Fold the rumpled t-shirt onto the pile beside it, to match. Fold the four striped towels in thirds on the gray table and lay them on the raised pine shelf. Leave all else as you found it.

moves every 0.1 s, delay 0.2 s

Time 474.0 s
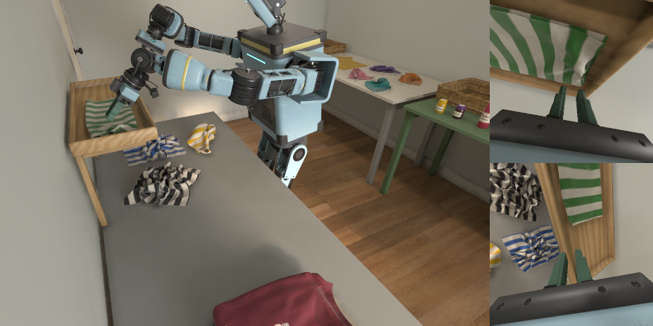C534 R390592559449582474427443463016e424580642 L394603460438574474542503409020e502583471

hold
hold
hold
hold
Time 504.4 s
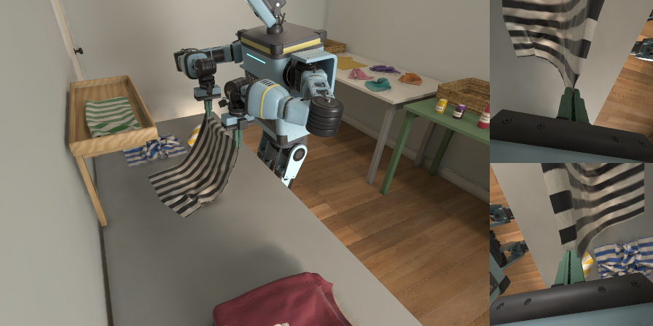C534 R459643556499600499411498455001e424601623 L495643485498600499587502549002e560596443

R504462504e501463501 L503463503500503500500
R504463503500500501500e502467501 L503464502
R506468504e503473500 L505468502499502500500
R508469505e505468502 L508469503
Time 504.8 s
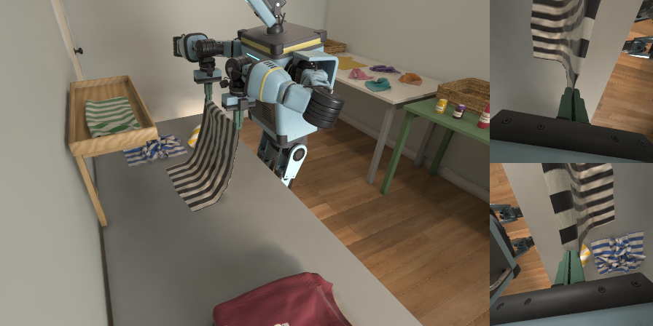C534 R460626558498600498411497455001e425586624 L496626487497600499589503546002e558590444

R511470506e506469502 L511470505
R513471507e506477501 L514471507
R515473508e506481499 L516473507
R516474509e507480499 L517474508
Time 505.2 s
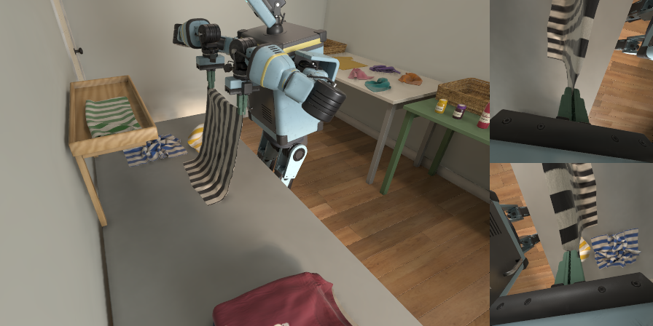C534 R465613560497600498411497455001e427574625 L501613489496600498589504545002e558584444

R517477509501500500500e508474503 L518476508
R517477509e510471504 L518477508
R515479509e509477503 L517479507
R514481508 L515481507
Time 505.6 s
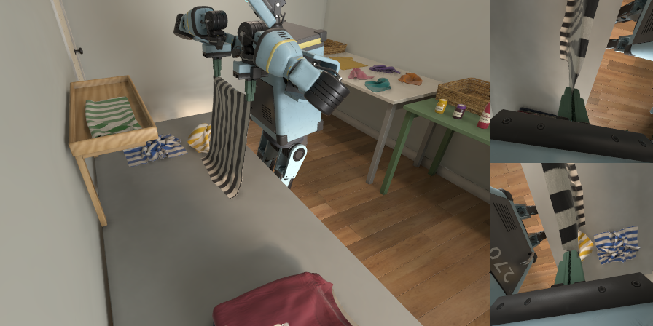C534 R472602564497600498411497455001e430564626 L508602493496600498589504545002e560579445

R512482506 L512482506
R510483505 L511484505
R510485505 L511485504e504491502
R509486505 L510486504e504490503
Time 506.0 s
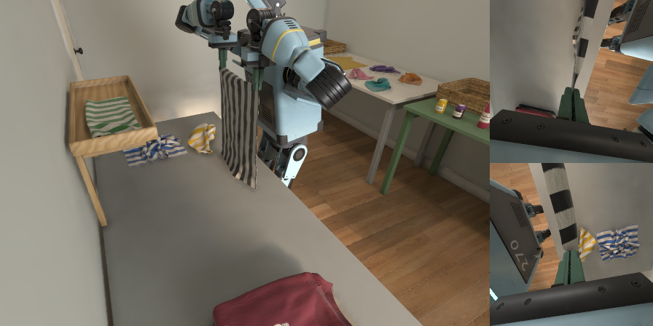C534 R478594567497600498411497455001e433558626 L514594496496600498589504545002e560576446

R509487505 L509487504
R508488505 L508488504
R507490504 L507490503e506491502
R506491503 L507491503e507490503
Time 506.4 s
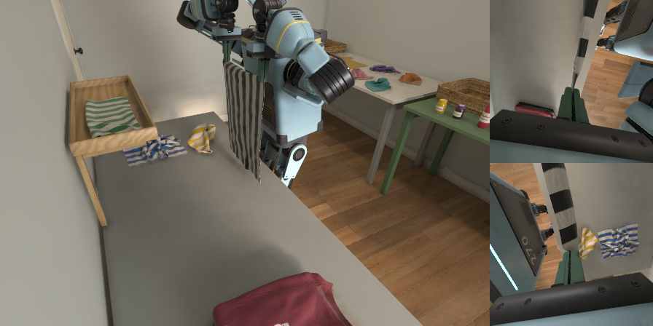C534 R482589569497600498411497455001e435553626 L518589498496600498589504545002e562572447

R504495502
L502498500
R499501501
hold
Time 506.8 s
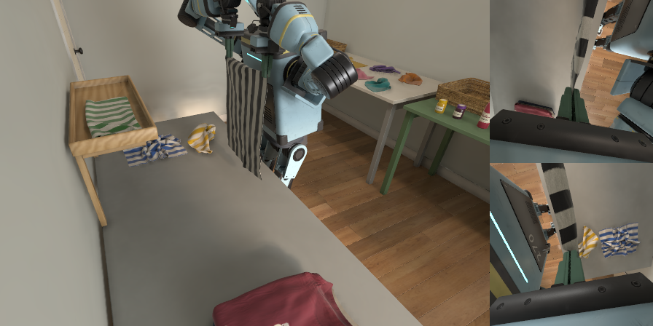C534 R484586570497600498411497455001e437552626 L520586499496600498589504545002e564569448

hold
hold
hold
hold
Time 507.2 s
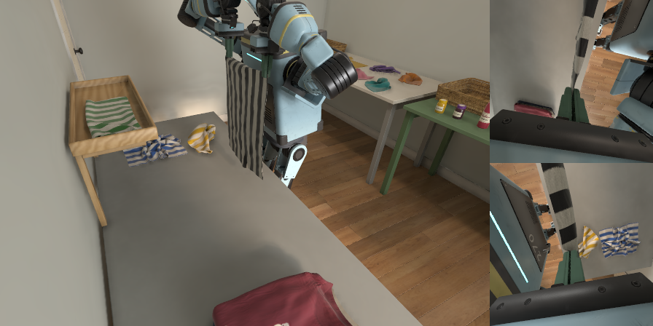C534 R484586570498600498411497455001e436552626 L520586499496600498589504545002e564569448

hold
hold
hold
hold
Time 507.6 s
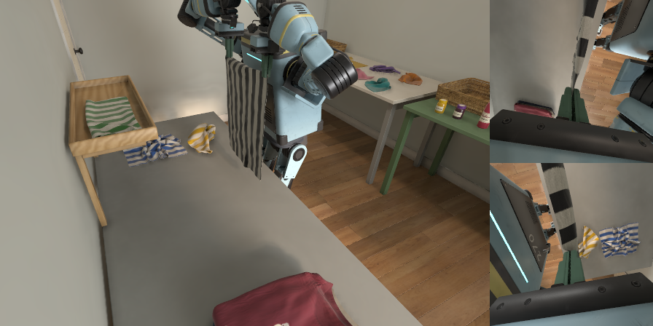C534 R484586570498600498411497455001e436552626 L520586499496600498589504545002e564569448

hold
hold
hold
hold
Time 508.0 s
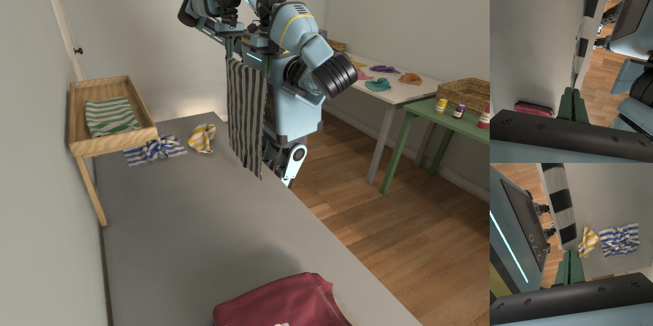C534 R484586570498600498411497455001e436552626 L520586499496600498589504545002e564569448

hold
hold
hold
hold
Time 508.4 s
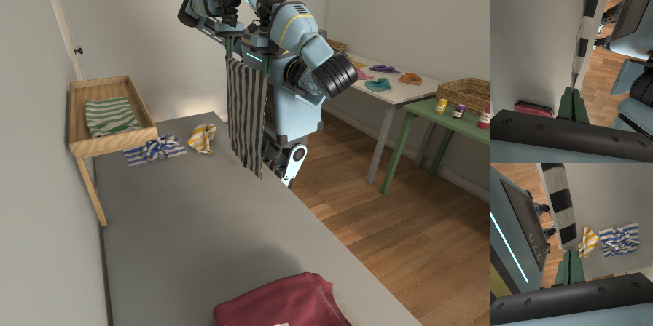C534 R484586570498600498411497455001e436552626 L520586499496600498589504545002e564569448

R498507500500500502500 L497507499499500501500
R496514499500500503500 L496514498499499502500
R494517498499500503500 L495517497499499503500
R493517498499500504500 L494517496498500503500
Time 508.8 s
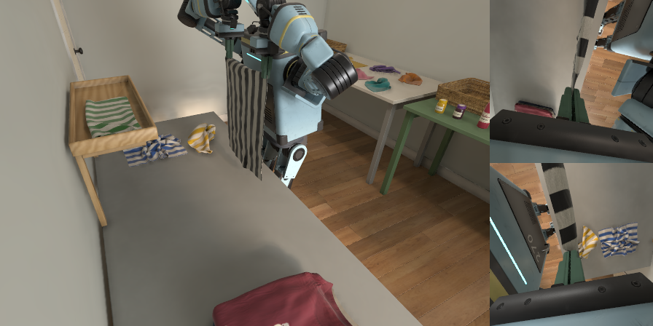C534 R484589570495600498411495455001e436552626 L519589498495600498589505545002e564571447

R491517497499500504500 L492517496498500503500
R490518496499499504500 L490517495498500504500
R488518495498500504500 L488517494498500504500
R486517494498500504500 L487518493498500503500
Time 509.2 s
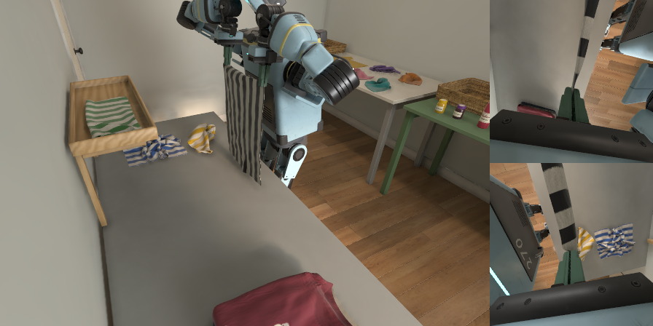C534 R480596568490599496411489455001e434555626 L516595497490599495589511545002e565574446

R485517493499500503500 L485518492498500503500
R484519493499500503500 L484519491498500504500
R483520492498500504500 L483519491498500504500
R482520492498499504500 L482520491498500504500
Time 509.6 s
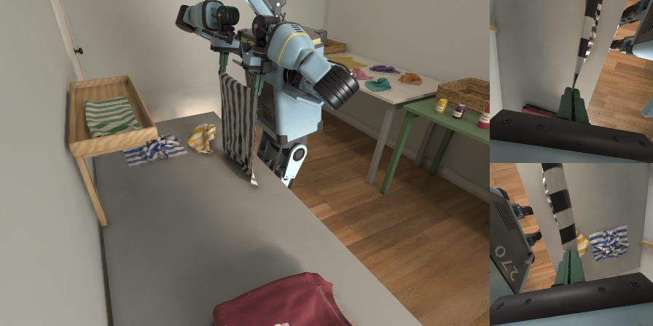C534 R474603565486599493412484456001e432560626 L510603494486599492588516544002e565578445

R481521491498500504500 L481521491498500504500
R479522490498500504500e495510501 L480522490498500504500e501508498
R478523490499500504500 L479523489499500504500
R478523490499500504500 L478523489499500504500
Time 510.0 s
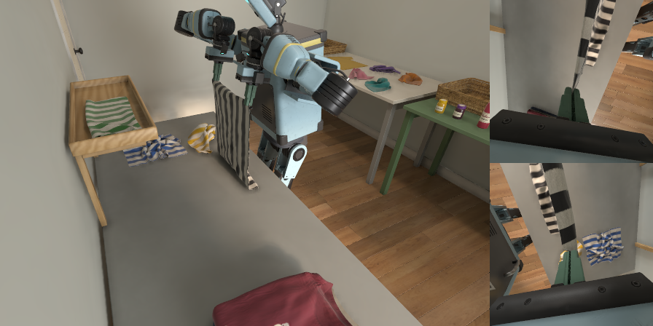C534 R467611561480598490413478456001e430564626 L503611490481598490587522544002e565582444

R477522489498500504500 L477523488498500504500
R476523489498500504500 L476524488498500504500
R476524489498500504500 L476524489498500504500
R477524489498499504500 L477523489498500504500
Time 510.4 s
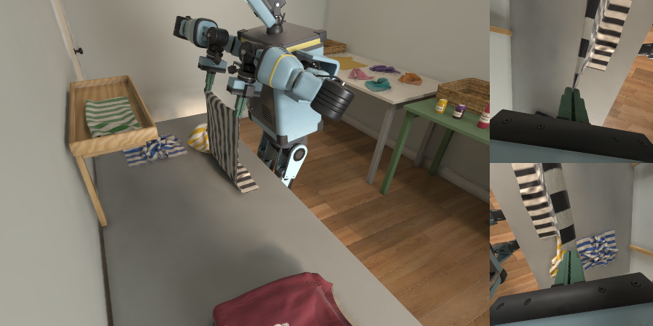C534 R457621556475596488414472457001e428570626 L493621485476596488586527543002e563586444

R478523489498500504500 L478523489498500504500
R478523489499500504500 L478523489498500504500
R479522490499500503500 L479523489498500504500
R479522490499500503500 L480522489498500503500
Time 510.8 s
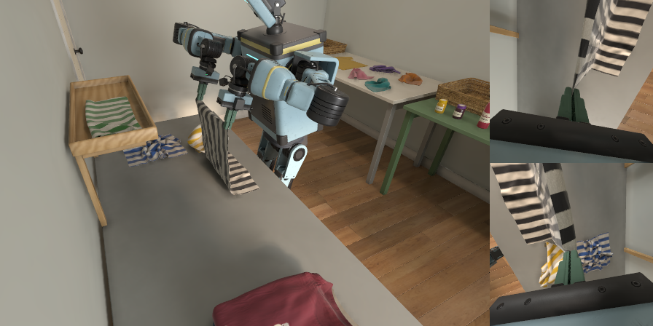C534 R448630552470594486416467458001e426577626 L484630480471595485584533543002e560590443

R480522490499500503500 L480522490499500503500
R480522490498499503500 L480522490499500503500e492506501
R480523491 L480522490499500503500e492505501
R480522491499500502500 L480522491499500503500
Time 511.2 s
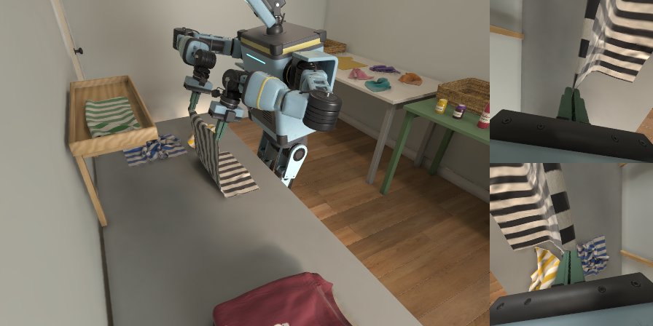C534 R440639547467593484417463458001e425582625 L475639476467593484583537542002e557594443

R480523491499500503500 L481522491499500502500
R481522490499500503500 L481522490499500502500
R481522490499500503500e500510496 L481521490498500503500
R481521490 L482521491
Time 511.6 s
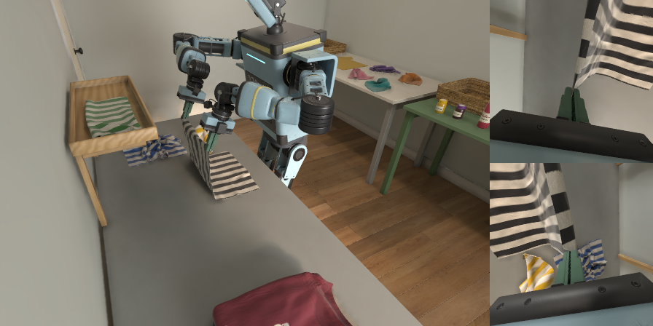C534 R431648543464592483418460459001e424588624 L467648472465592482582540542002e553597444

R481520491499500502500 L482520492499500502500
R483519492499500502500 L483519492499500502500
R490512495499499502500 L489511495499500502500
R496504498 L496504498
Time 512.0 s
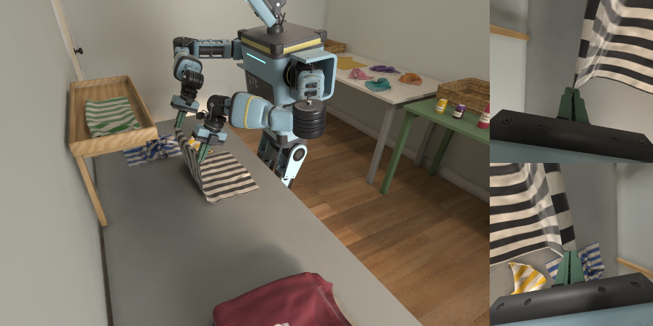C534 R423657539462591482419457459001e425593622 L459657468462590481581543541002e548601445

hold
hold
hold
hold
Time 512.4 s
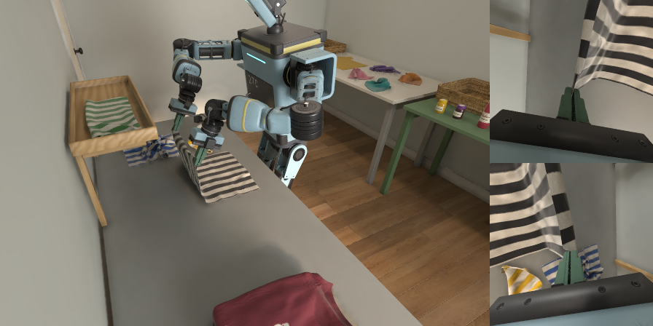C534 R422657539461590481420456459001e425593622 L458658467461590480580544541002e548601445

hold
hold
hold
hold
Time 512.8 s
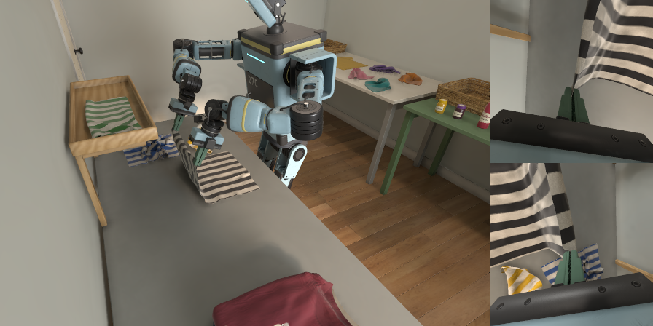C534 R422658539461590481420456459001e425593622 L458658467461590480580544541002e548601445

hold
R488510497500500499500 L488510497501500499500
R477521494501501498500 L477521495501500498500
R475528494501501497500 L475527496501500497500
R480527496501500497500 L480526496501500498500
R488527499501500498500 L488527498501500498500
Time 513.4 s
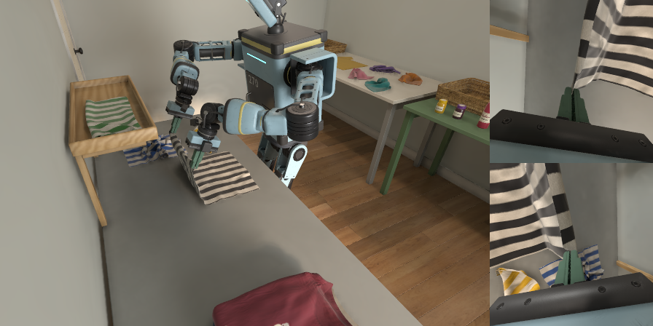C534 R416663537463591482418459459001e425598621 L452664466463591481581541541002e541604447

R495527500501500498500e502513495 L494528500501500498500e489509505
R501529501500500500500e502513497 L500529502501500500500e496509503
R506531503499500502500e502515499 L506531503500500502500
R512532505 L512531506499500502500
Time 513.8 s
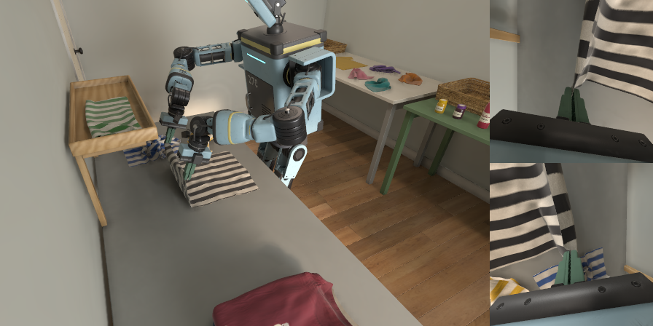C534 R411675537466593483417462459001e426604619 L447675465466593483583538542002e536609449

R515528507499500502500 L516528508499500502500
R517522508498500502500 L517523508499500503500
R519519509498500502500 L518519508499500503500
R520515510499500502500 L520516510499500502500
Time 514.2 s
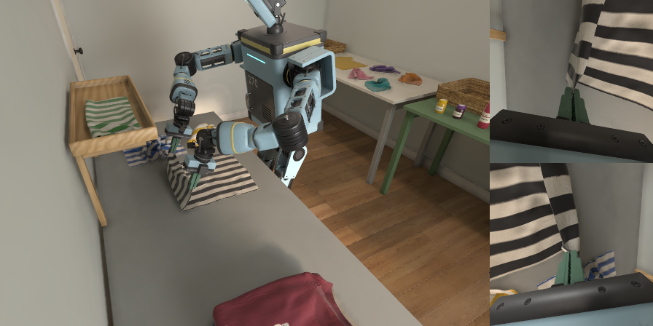C534 R416688539464591482418459459001e426611620 L453688468464591482581541542002e540615449

R521514511499500502500 L521514510499500502500
R521512510499500502500 L521513510499500502500
R521512510499500502500e502508501 L521512510499500502500
R521512510e502507501 L521513510
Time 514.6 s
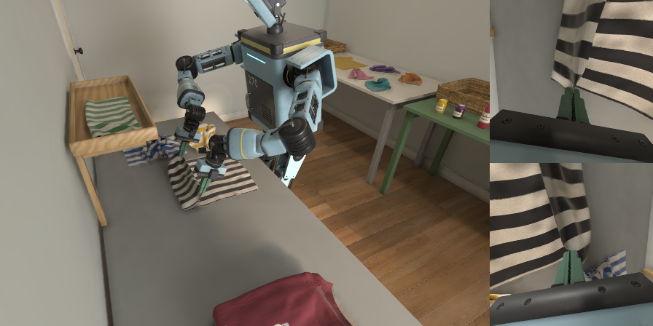C534 R425695543461590480419456460001e427616622 L461695472460590481580544541002e546618448

R521513511e502509501 L520513510
R518511509 L518511508
R514508507500500500510 L515508507500500500510
R509504504 L509504505500500499509
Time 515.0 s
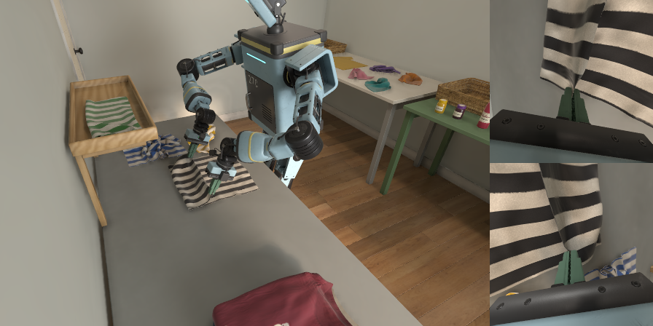C534 R434700548460589480420455460001e428620622 L470700477459589480580545540002e550621448

R505502503501500499515 L505502502501500498514
R502500501 L502500501
R502500501501500498512 L501500501501500499516
L502500501
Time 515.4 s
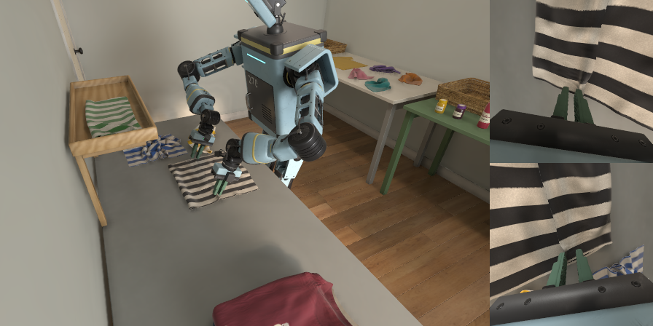C534 R437702550460589480420455460022e428621622 L473702478461590480580544541022e552621448

L501499501500500499500
R500499500500500499500
hold
R500500500
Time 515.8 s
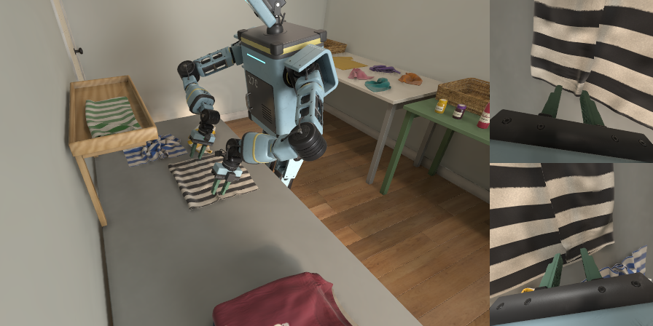C534 R438702550462590481419457460034e428621623 L474702479462590481581543541034e551621448

hold
R501500501501500500503 L501500500501500499503
R507496504502500497500 L507497503502500496500
R513493507503499494500 L514493506503500494500
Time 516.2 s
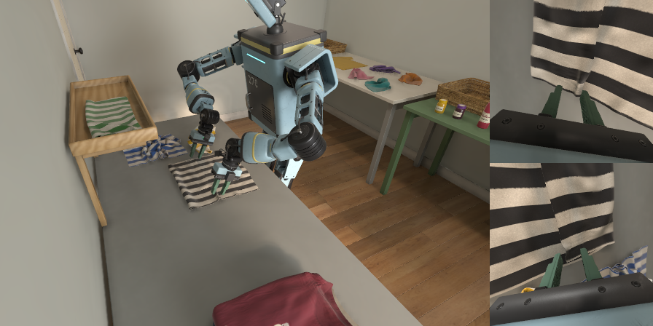C534 R438702550462591481419458460036e428621623 L474702479462591481581542541035e551621448

R517492510504499493500 L518492508503500493500e503490497
R520494511504500493500 L520494509503500492500
R521496511504500493500 L521496510503500492500
R523498511504500492503 L523498511504500492500
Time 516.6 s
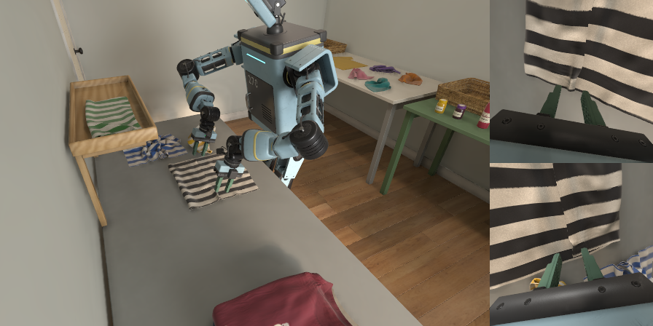C534 R444699553470594485416466457037e427619624 L480699482470594485584534543037e553618447

R525498512504500492500 L525498512504500492500
R526498513504500492500e499500501 L526498513504500492503
R527498514504500492500 L527499513504500492500
R528499514504500493500 L528499513503500493500
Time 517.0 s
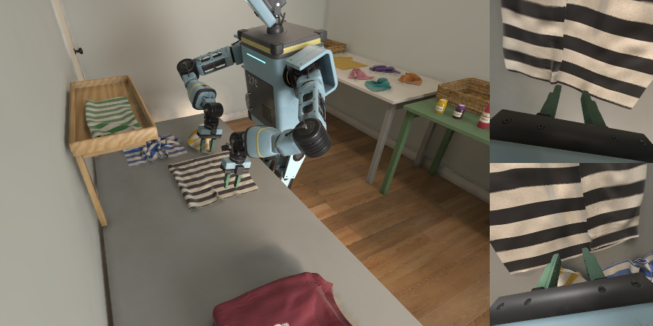C534 R454698558481598491413479456040e427619625 L490698487481598491587521544038e556617446

R529499515504500493500 L530499514503500493500
R532499516504500492500 L532499516504500492500
R533499517504500492500 L534499516504500492500
R532499516503500493500e502505499 L533500516504500493500e507498499
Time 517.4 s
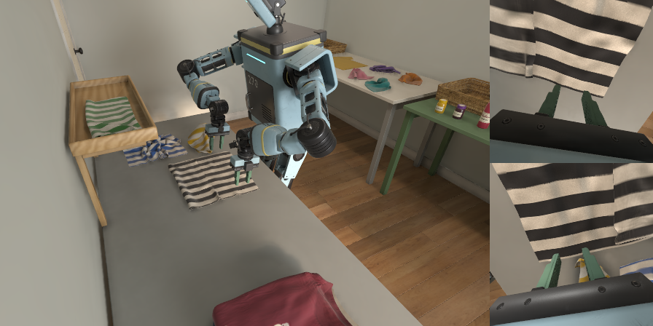C534 R466698565492600496411491455040e428621626 L502698493492600496589509545040e560617446

R520500509502500496500e502502498 L521500510502500495500
R507500503e501501499
hold
hold
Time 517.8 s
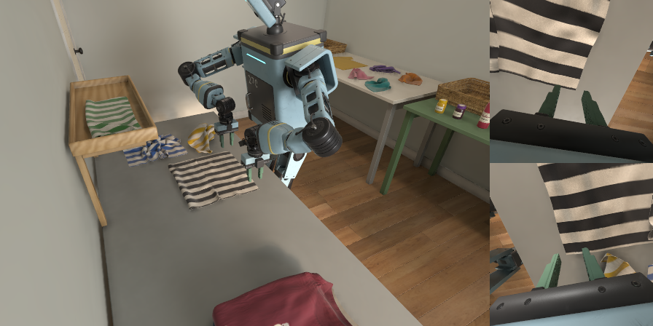C534 R477697570499600500411499455040e429623625 L513697498500600500589500545040e562616446

hold
hold
R500506500 L500506500
R500512500 L501513500
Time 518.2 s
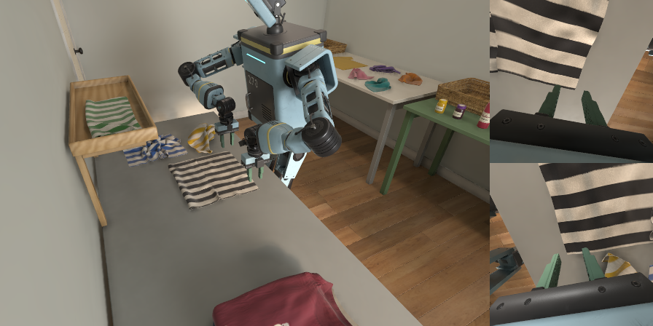C534 R477697570500600500411500455040e428623625 L513697498501600500589500545040e562616446

R501515500500500499500 L501516500
R502514500 L501515500
R501514500 L501515501
R501514500 L501515501500500501500
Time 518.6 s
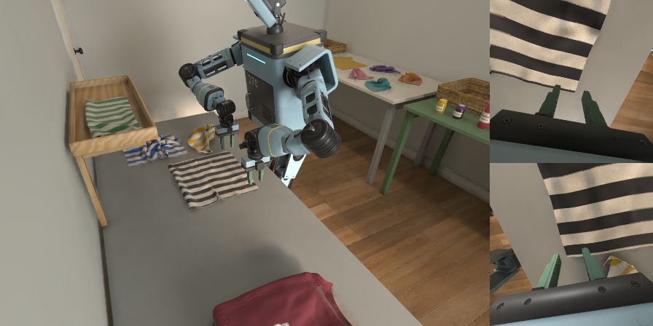C534 R477702570500600500411501455040e430626625 L513703498501600500589499545040e561619446

R501514501 L501515500
R501513501 L502513500
R501509500499501500500 L501508500
L501504500
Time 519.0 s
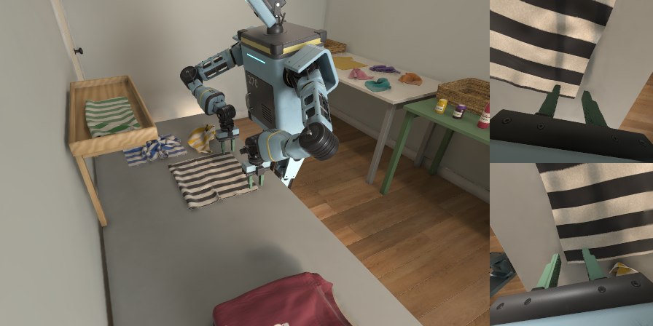C534 R477708570500600500411500455040e431630626 L514709498500600500589500545040e560621447

hold
hold
R500502500501500499494 L500503500501500499494
R499502499501500499488 L500502499501500499488
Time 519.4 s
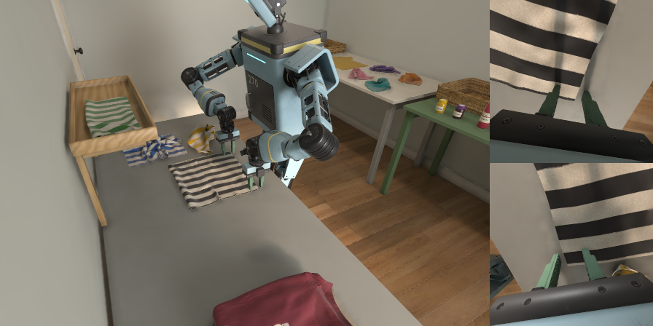C534 R478709570500600499411499455040e431630626 L514709498499600499589501545040e560621447

L499502499
R499502499500500499492 L500502499501500499491
R498502499 L499502499
R498502499500500500495 L499502499500500499496
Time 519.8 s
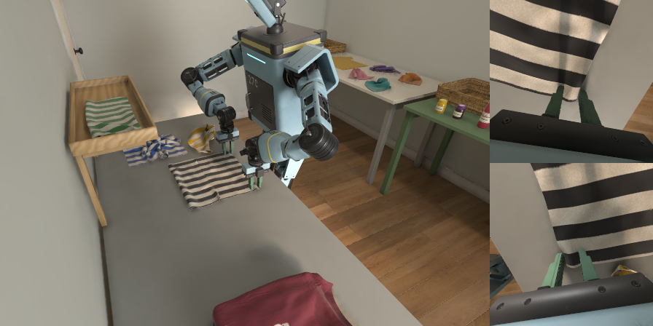C534 R477709570500600500411500455020e431630625 L513709498499600500589501545020e560621447

R497502499 L498502499
R497502499500500500495 L499502499500500499494
R497502499 L498502498
R498502499500500499497 L499502499501500500497
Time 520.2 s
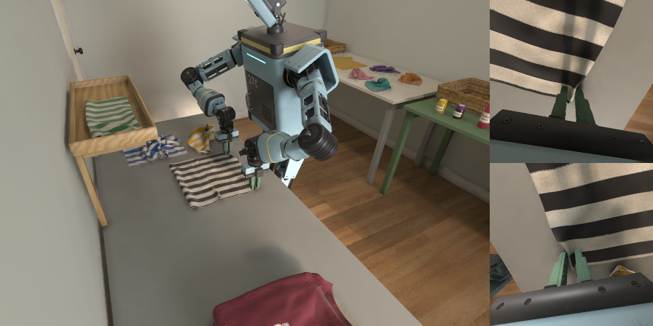C534 R477709569500600500411500455010e431630625 L512709498500600500589500545010e560621447

R497502499 L498502499
L499502499500500500504
hold
hold
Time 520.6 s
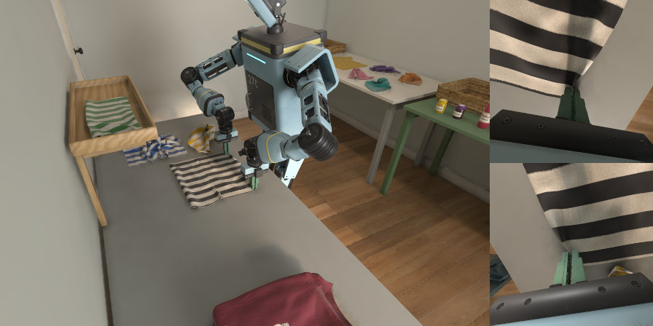C534 R476709569501600500411501455005e431629626 L512709497499600500589501545005e560621447

R499502500500500500495 L500502499500500499495
hold
R499502500
hold
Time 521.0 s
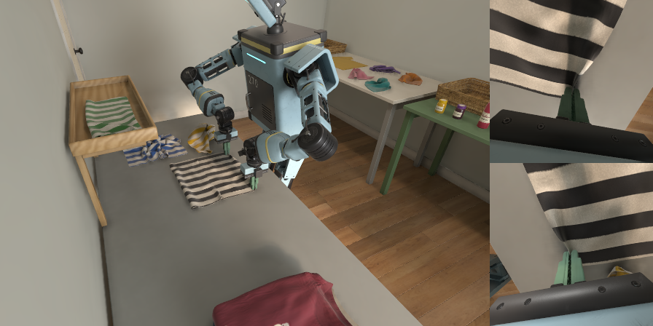C534 R476709569501600500411500455002e431629626 L512709497500600500589500545002e559621447

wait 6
R505499503 L506499503
R511495506 L512495505
R511491505 L511491505
R506487503 L507487503
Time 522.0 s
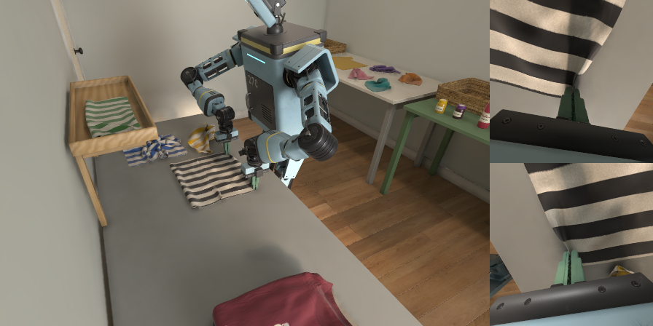C534 R478708570501600500411501455002e431630626 L514709498500600500589500545002e561621447

R499483500e495488499 L500483501501500499500
R494480498501500498500e494484500 L494480498501500498500
R489477495502500497500e493482501 L489477495501500498500
R485475493e493480502 L485474492501500498500
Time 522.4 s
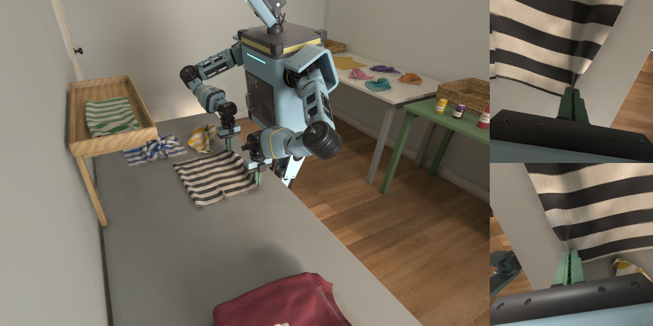C534 R478701570501600500411501455002e429626626 L515701499501600501589499545002e562618446

R481472492501500498500 L482471491501500497500
R477469490501500498500 L478469489501500497500
R474471488502500498500 L474471488
R471475486502500498500 L471475487501500498500
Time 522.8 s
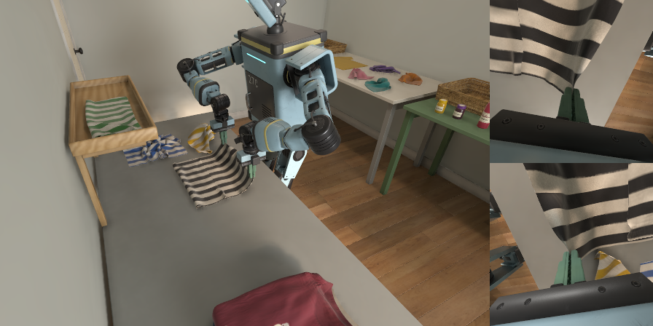C534 R471689567505600502411505455002e426616627 L507689495504600502589495545002e559612445

R469483485501500498500 L470483486501500498500
R468490484501500498500 L468490485501500498500e478493501
R467495484501500498500 L466494484501500498500
R466498483501500498500 L465497483501500498500
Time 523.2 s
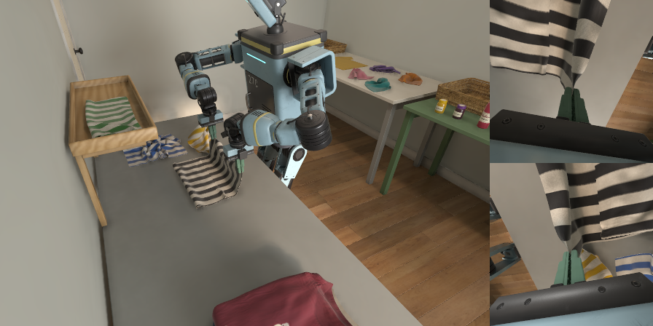C534 R458681560508600504411509455002e425610627 L494681489507600504589492545002e552609445

R464504482501500498500 L464504483501500498500
R464511482501500498500 L464511483501500498500
R465518483501500498500e505506485 L465518484501500498500
R468520485 L468520485500500498500
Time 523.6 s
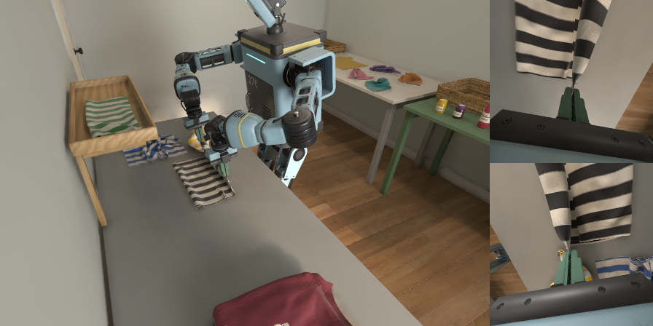C534 R443682553512599506411513455002e425611624 L479682481511599506588488545002e541610447

R473519487501500499500 L473519487500500499500
R479519490 L479518490500500499500
R482517491500500499500 L482517491501500499500
R484515492500500499500 L483516492
